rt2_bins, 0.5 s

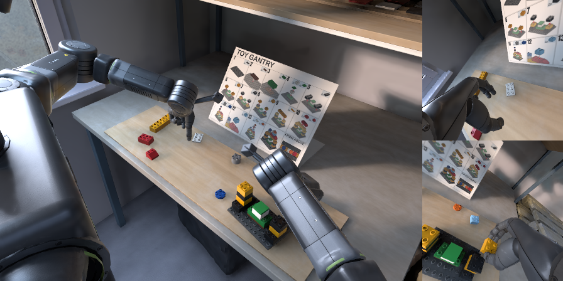R 504 -63 112, 2 1 -100, 100 2 2, 26, tips 15 25 124, 23 66 125, 6 66 125, -10 42 56, -22 42 51. L 453 368 95, 1 -1 -100, -38 -93 0, 54, tips 15 -12 125, 24 -81 125, 6 -81 126, -10 -40 66, -21 -39 60. Base. Camera 73 -343 705, 43 64 -63, 83 -56 0

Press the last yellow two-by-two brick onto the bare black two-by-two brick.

0 108 128 120 129 127 136 225 128 128 128 128 128 128 128 128 128 128 128 128 128 128 128 128 167 122 127 129 171 111 128 128 128 128 128 128 128 128 128 128 128 128 128 128 128 128 128 128
